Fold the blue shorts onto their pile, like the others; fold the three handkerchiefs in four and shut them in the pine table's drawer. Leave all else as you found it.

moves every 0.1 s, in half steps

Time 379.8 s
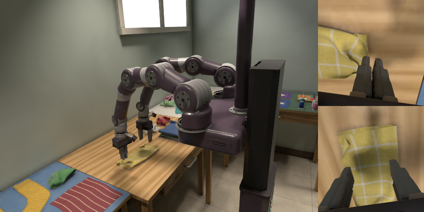C519 R468659545499600501584501446060e505543530 L440662501499600500434499424007e470546476

R493520486 L514520515501466497500
R495524485 L514522515501470497500
R495528485 L514524515502472499503
R493536486 L517528516502476499503
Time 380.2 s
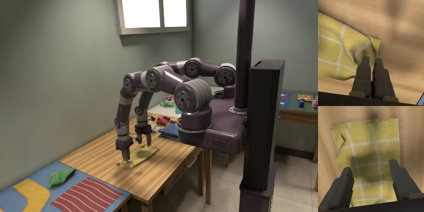C519 R466665542500600501584500446060e503549528 L443667505500600500455500411010e471552478

R493544486 L519530520500482500496
R495546489 L516530519501484502500
R496542493 L512530514501484502500
R497530495 L508524507500490500500
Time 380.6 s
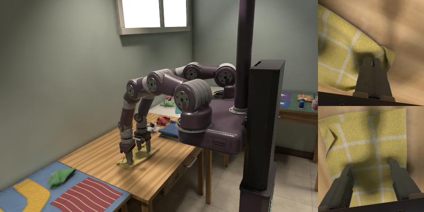C519 R465675540500600500584500446060e503560526 L446675509500600500467500405003e473559481

R500520496 L505518502502496499500
R501512497 L502512499503498501500
R502508499 L501508497501498502497
L502504499500500500500
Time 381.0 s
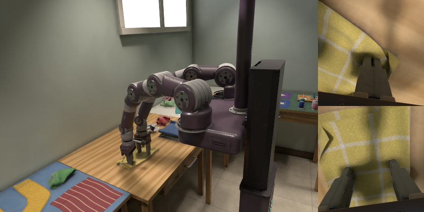C519 R464678540500600501584500446060e503564526 L446678509500600500470500405000e474563481

R502502499 L502502499500500500506
L502502499500500500500
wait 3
R502502499500500500500
hold
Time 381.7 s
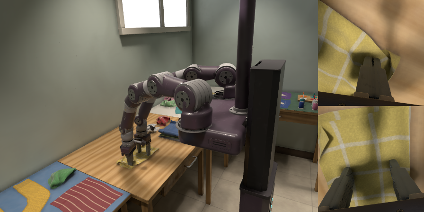C519 R464678540500600500584500446060e503564526 L446678509500600500470500405002e474563481

hold
L499500494
L499500489
L496500484
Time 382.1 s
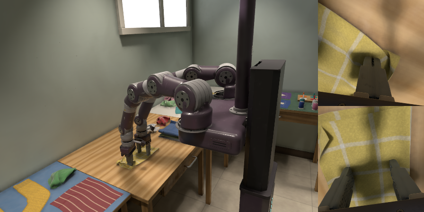C519 R464678540500600500584500446060e503564526 L446678508500600500470500405002e473563480

L496500478
L495500476
L493500477
L493500477
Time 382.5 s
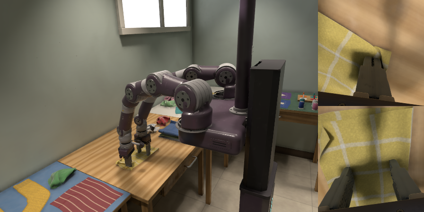C519 R464678540500600500584500446060e503564526 L444678504500600500470500405002e471562478

L495500476
L494500474
L493500472
L493500472
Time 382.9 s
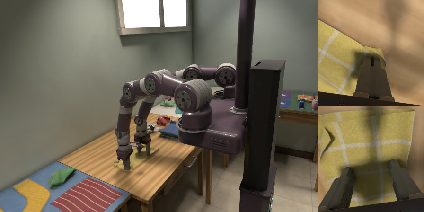C519 R464678540500600500584500445059e503564526 L443678498500600501470501405002e469560476

L494500474
L496498482
L497496490
L499490498
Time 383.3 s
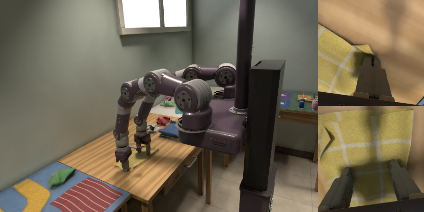C519 R464678540500600500584500445059e503564526 L442678495500600500470500405002e468559474

L501484502
L500480504
L498476505
L499474507
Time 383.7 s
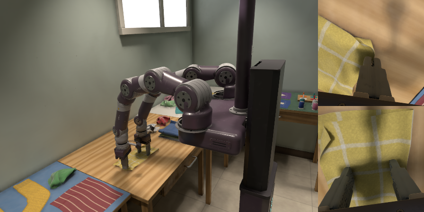C519 R464678540500600500584500446059e503564526 L441673496500600500470500405002e468556474

L502476508
L500480509
L501486506
L501492502
